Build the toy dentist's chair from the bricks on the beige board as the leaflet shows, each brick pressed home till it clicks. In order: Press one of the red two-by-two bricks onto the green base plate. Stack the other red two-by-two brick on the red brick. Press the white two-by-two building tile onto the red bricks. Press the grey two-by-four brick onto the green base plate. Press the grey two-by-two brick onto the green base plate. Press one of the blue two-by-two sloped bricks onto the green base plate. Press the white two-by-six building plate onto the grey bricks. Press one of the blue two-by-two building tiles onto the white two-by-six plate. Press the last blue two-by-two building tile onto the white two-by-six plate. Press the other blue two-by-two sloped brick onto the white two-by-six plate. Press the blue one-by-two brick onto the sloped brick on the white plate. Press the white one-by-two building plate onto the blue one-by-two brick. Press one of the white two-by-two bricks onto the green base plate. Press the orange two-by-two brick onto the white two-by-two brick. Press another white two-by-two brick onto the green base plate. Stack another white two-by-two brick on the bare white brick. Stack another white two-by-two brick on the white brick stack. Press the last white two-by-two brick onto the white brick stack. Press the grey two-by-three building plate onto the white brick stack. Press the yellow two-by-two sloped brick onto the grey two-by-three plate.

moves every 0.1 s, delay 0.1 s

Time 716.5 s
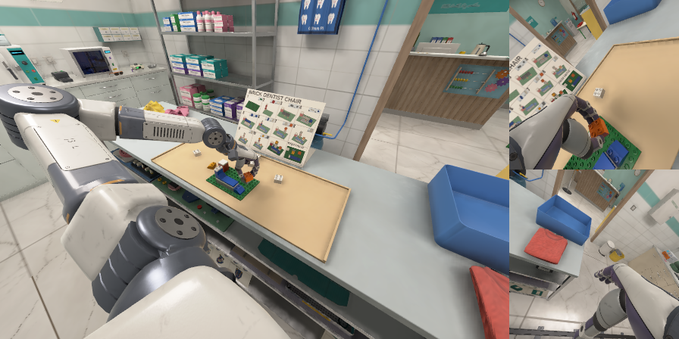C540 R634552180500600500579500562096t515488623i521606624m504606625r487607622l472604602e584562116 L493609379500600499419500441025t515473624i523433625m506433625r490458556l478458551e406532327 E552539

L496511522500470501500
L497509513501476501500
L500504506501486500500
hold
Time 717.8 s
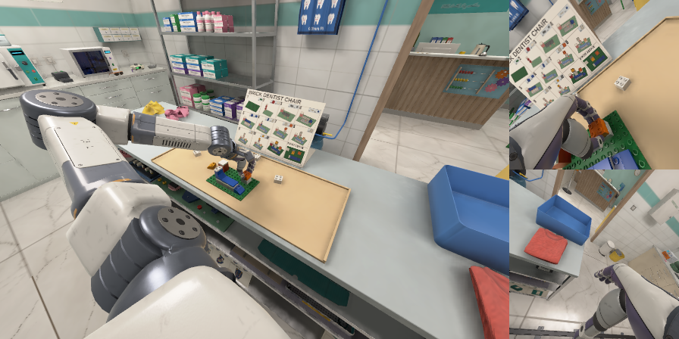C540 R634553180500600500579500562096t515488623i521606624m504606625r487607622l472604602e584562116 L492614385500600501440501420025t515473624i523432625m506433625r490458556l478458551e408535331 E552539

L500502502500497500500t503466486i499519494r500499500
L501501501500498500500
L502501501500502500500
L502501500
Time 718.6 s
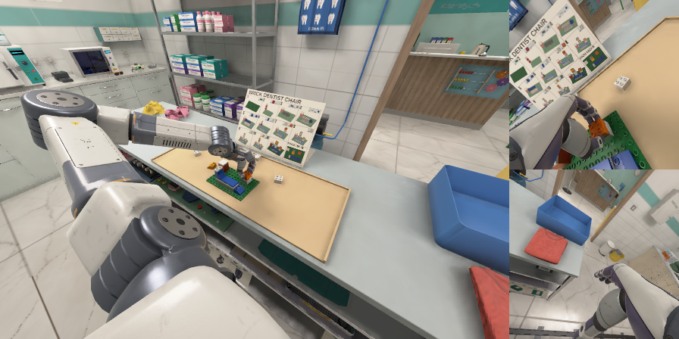C540 R634553179500600500579500562096t515488623i521606624m504606625r487607622l472604602e584562116 L492615385500600501441501419025t515473624i524433625m506433625r490457556l478458551e408536331 E552539

L499514499
L499514499
Lt504466486i498518494m499517493
hold
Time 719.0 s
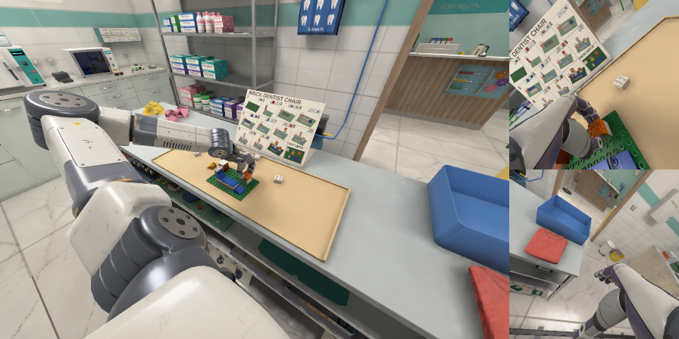C539 R634553180500600500579500562096t515488623i521606624m504606625r487607622l472604602e584562116 L492616385500600502441502420025t514473623i523433625m506433624r490457556l478458551e408536332 E552539

hold
L498507500t502482495i500510498m500509497
L498503500t501500500i501500500m501500500
L499502500t500502500i500498500m500498500
L499501500t500504500i499496500m500497500
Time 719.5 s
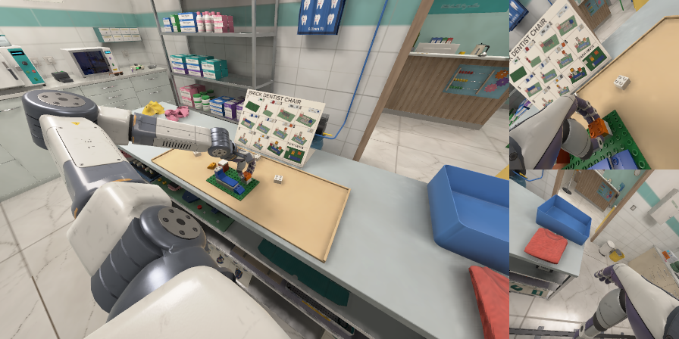C540 R634553179500600500579500562096t515488623i521606624m504606625r487607622l472604602e584562115 L492616385500600501441501419029t515475624i524431625m506431625r490457556l478458551e408536331 E552539

Lt500508500i499493500m500493500r500501502l500501501
L499499500i500493500m500493500r500503503l500500503
L500495500t500504500i501498500m500497500r500501505l500501503
L498489501500498500500r500501503l501502506
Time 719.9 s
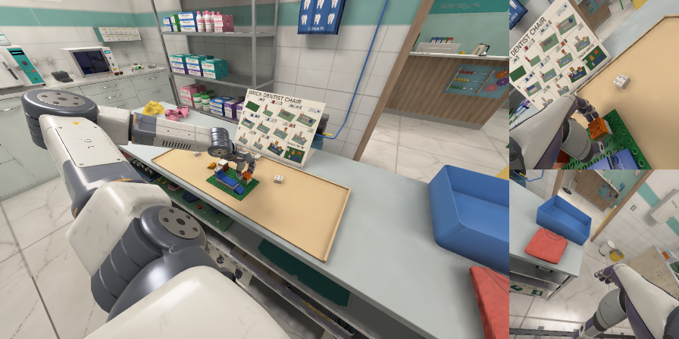C540 R634553179500600500579500562096t515488623i521606624m504606625r487607622l472604602e584562116 L491615385500600501441501419043t515482624i523424625m506424625r490459559l478459554e408535331 E552539

L489483509500490500500r500500502
L477479518500481500500t500501501i500499500m500499501r500500502l500500503
L465481528500476500500r500500502l500500502
L459486533500475500500r500500502
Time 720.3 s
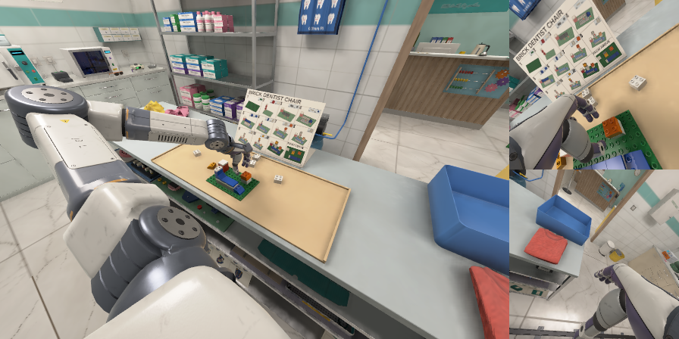C540 R634553180500600500579500562096t515488623i521606624m504606625r487607622l472604602e584562116 L484608391500600501459501409044t515483624i524424625m506424626r490459562l478460558e406532328 E552539

L456491536500475500500r500500502
L455495537500474500500r500500502l501500501
L454496537500474500500r500500502
L454498537500474500500
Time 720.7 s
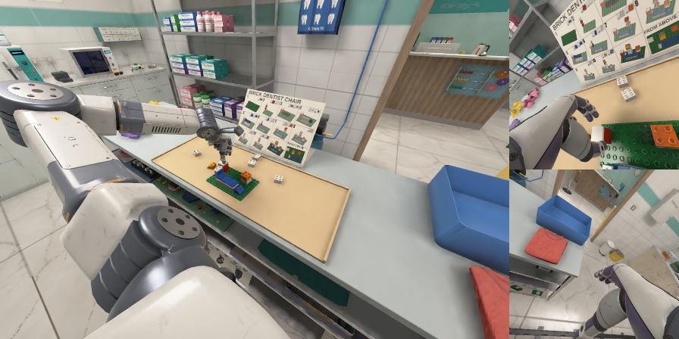C540 R634553179500600500579500562096t515488623i521606624m504606625r487607622l472604602e584562115 L466605406500600500494500400044t515483625i524424625m506423626r490459565l479461560e406531327 E552539

L455499536500475500500
L455500536500475501500
L455500536500475501500
L455502537500475500500
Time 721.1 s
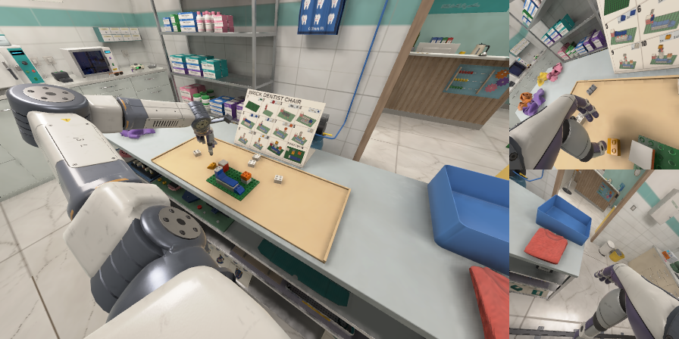C540 R634553179500600500579500562096t515488623i521606624m504606625r487607622l472604602e584562115 L445605422500600500533500405044t515483625i524424625m506423626r490459565l479461560e408534331 E552539

L455504537500475500500
L456505535500476501500
L464507529501484501500
L474509521
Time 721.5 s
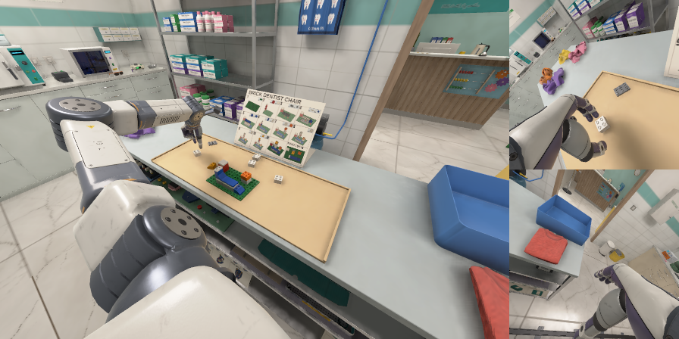C540 R634553179500600500579500562096t515488623i521606624m504606625r487607622l472604602e584562115 L431607434501600499556499417044t515483625i524424625m506423626r490459565l479461560e412542337 E552539

L486507511
L495502504
hold
hold
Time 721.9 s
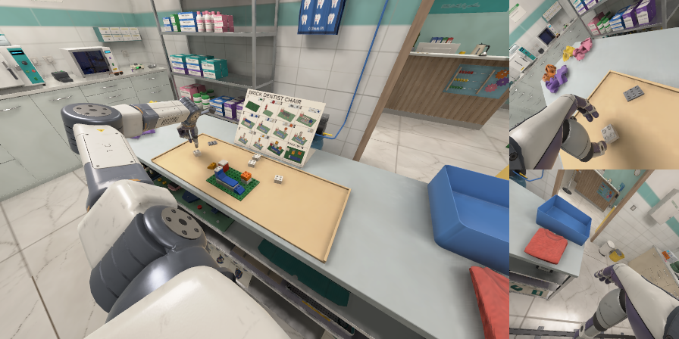C540 R634553179500600500579500562096t515488623i521606624m504606625r487607622l472604602e584562116 L427608437500600500557500418044t515483625i524424625m506423626r490459565l479461560e413544339 E552539

hold
L500501500
hold
hold
hold
